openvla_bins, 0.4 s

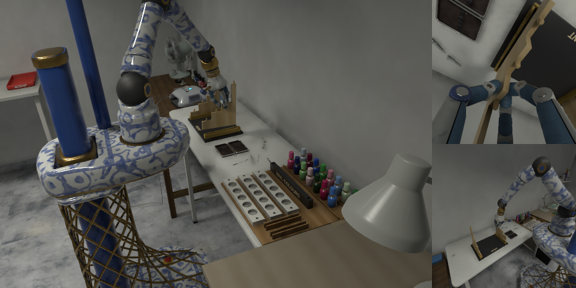R 36 -176 1694, 31 82 49, -32 -39 86, 2, tips 0 -12 146, 6 6 144, -5 6 145. Base. Camera 778, -9 -88 -46

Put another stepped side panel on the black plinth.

135 143 135 133 132 125 36 128 128 128 128 128 128 128 128 128 128 128 128
